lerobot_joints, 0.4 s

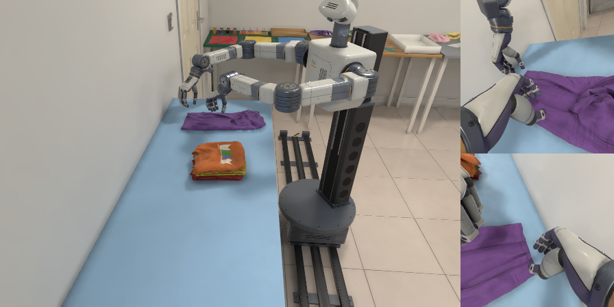R joints 78 57 -79 79 90 -52 -1, 657 -336 85, -4 10 -99, 93 36 0, 33, tips 15 23 124, 21 71 125, 4 71 125, -12 71 121, -28 73 109. L joints 87 0 -92 71 90 -49 6, 544 -199 93, -9 -5 -99, -41 91 0, 31, tips 15 -24 124, 21 -70 125, 4 -71 125, -13 -72 122, -27 -74 109. Torso joints 602. Base. Camera 1037 1223 816, -30 -78 -55, -93 36 1
{"right_j1.pos": 77.7, "right_j2.pos": 57.5, "right_j3.pos": -79.2, "right_j4.pos": 78.6, "right_j5.pos": 90.3, "right_j6.pos": -52.0, "right_j7.pos": -1.1, "right_grip.pos": 34, "right_thumb_x.pos": 14.8, "right_thumb_y.pos": 23.3, "right_thumb_z.pos": 124.3, "right_index_x.pos": 20.9, "right_index_y.pos": 70.9, "right_index_z.pos": 125.3, "right_middle_x.pos": 4.0, "right_middle_y.pos": 70.7, "right_middle_z.pos": 125.2, "right_ring_x.pos": -12.4, "right_ring_y.pos": 71.4, "right_ring_z.pos": 121.2, "right_little_x.pos": -27.9, "right_little_y.pos": 73.1, "right_little_z.pos": 109.4, "left_j1.pos": 87.0, "left_j2.pos": 0.2, "left_j3.pos": -92.3, "left_j4.pos": 71.0, "left_j5.pos": 89.9, "left_j6.pos": -49.4, "left_j7.pos": 6.5, "left_grip.pos": 33, "left_thumb_x.pos": 15.1, "left_thumb_y.pos": -24.4, "left_thumb_z.pos": 124.1, "left_index_x.pos": 21.1, "left_index_y.pos": -70.1, "left_index_z.pos": 125.4, "left_middle_x.pos": 4.2, "left_middle_y.pos": -71.2, "left_middle_z.pos": 125.2, "left_ring_x.pos": -12.6, "left_ring_y.pos": -71.7, "left_ring_z.pos": 121.7, "left_little_x.pos": -27.3, "left_little_y.pos": -74.3, "left_little_z.pos": 109.2, "t1.pos": 602.0, "forward.pos": 0.0, "left.pos": 0.0, "turn_left.pos": 0.0}

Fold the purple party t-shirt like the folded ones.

{"right_j1.pos": 77.8, "right_j2.pos": 57.5, "right_j3.pos": -79.2, "right_j4.pos": 78.7, "right_j5.pos": 90.3, "right_j6.pos": -52.1, "right_j7.pos": -1.1, "right_grip.pos": 34, "right_thumb_x.pos": 15.0, "right_thumb_y.pos": 23.5, "right_thumb_z.pos": 124.4, "right_index_x.pos": 20.8, "right_index_y.pos": 70.1, "right_index_z.pos": 125.3, "right_middle_x.pos": 4.0, "right_middle_y.pos": 70.8, "right_middle_z.pos": 125.1, "right_ring_x.pos": -12.4, "right_ring_y.pos": 70.6, "right_ring_z.pos": 121.1, "right_little_x.pos": -27.8, "right_little_y.pos": 72.5, "right_little_z.pos": 109.4, "left_j1.pos": 87.4, "left_j2.pos": -1.1, "left_j3.pos": -93.3, "left_j4.pos": 62.2, "left_j5.pos": 89.0, "left_j6.pos": -48.3, "left_j7.pos": 9.7, "left_grip.pos": 35, "left_thumb_x.pos": 15.0, "left_thumb_y.pos": -22.6, "left_thumb_z.pos": 124.1, "left_index_x.pos": 21.1, "left_index_y.pos": -69.9, "left_index_z.pos": 125.3, "left_middle_x.pos": 4.1, "left_middle_y.pos": -70.7, "left_middle_z.pos": 125.2, "left_ring_x.pos": -12.6, "left_ring_y.pos": -71.6, "left_ring_z.pos": 121.7, "left_little_x.pos": -27.2, "left_little_y.pos": -73.7, "left_little_z.pos": 109.3, "t1.pos": 601.5, "forward.pos": 0.0, "left.pos": 0.0, "turn_left.pos": 0.0}
